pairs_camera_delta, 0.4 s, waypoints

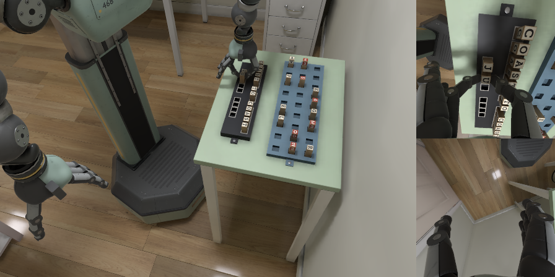R -285 134 634, 7 58 81, 59 -68 44, 126, tips 0 -75 145, 23 74 147, 0 74 147, -23 74 147. L 121 -229 1097, 7 59 80, 96 17 -20, 13, tips 0 16 144, 23 -87 141, 0 -14 146, -23 -80 144. Base. Camera 803, -7 -59 -81

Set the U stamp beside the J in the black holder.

R: position x=+0 y=+0 z=+0 | L: position x=+1 y=+2 z=+3 grip=-13 thumb thumb_x=+0 thumb_y=-7 thumb_z=-3 index index_x=+0 index_y=+0 index_z=+0 middle middle_x=+0 middle_y=+10 middle_z=-4 ring ring_x=+0 ring_y=-1 ring_z=+0 | base forward=+0 left=+0 turn_left=+0.0
